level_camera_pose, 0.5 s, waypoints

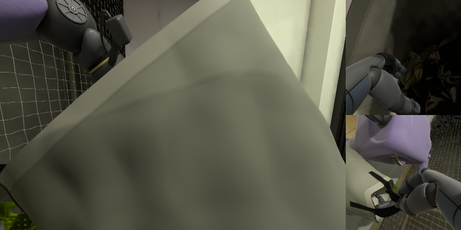R 85 -236 219, -45 81 36, -26 27 -93, 0, tips 19 34 106, 26 41 107, 7 41 107. L -40 46 250, 32 95 -5, -40 8 -91, 64, tips 17 -1 106, 26 -80 107, 7 -80 107. Head -37 7. Camera 1441, 0 12 99, 100 0 0
R521441305455581536474527407000t500500500i500500500m500500500 L490511313532595495460508409064t500500500i500500500m500500500 E500500

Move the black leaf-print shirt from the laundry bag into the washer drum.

R522440304455581537475528407001t503532481i500477484m500487492 L499529318534594500458515411067i500498500m500498500 E500501
